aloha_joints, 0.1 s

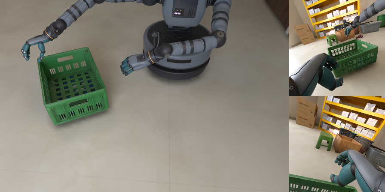R joints 66 90 -91 54 48 -20 86, 373 -759 267, 40 -24 -88, 24 -90 35, 39, tips 15 20 124, 21 74 125, 4 74 125, -13 75 122, -28 77 109. L joints 70 -3 -85 70 91 -34 3, 382 -266 252, -29 -42 -86, -44 86 -27, 37, tips 15 -21 124, 21 -72 125, 4 -72 125, -12 -73 122, -28 -74 109. Torso joints 50. Camera 1215 -133 954, -68 -4 -74, -8 100 1
[1.214, -0.061, -1.477, 1.228, 1.597, -0.586, 0.058, 0.38, 0.015, -0.021, 0.124, 0.021, -0.072, 0.125, 0.004, -0.072, 0.125, -0.012, -0.073, 0.122, -0.028, -0.074, 0.109, 1.157, 1.567, -1.587, 0.936, 0.831, -0.343, 1.504, 0.41, 0.015, 0.020, 0.124, 0.021, 0.074, 0.125, 0.004, 0.074, 0.125, -0.013, 0.075, 0.122, -0.028, 0.077, 0.109, 0.050]

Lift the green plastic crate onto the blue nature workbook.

done
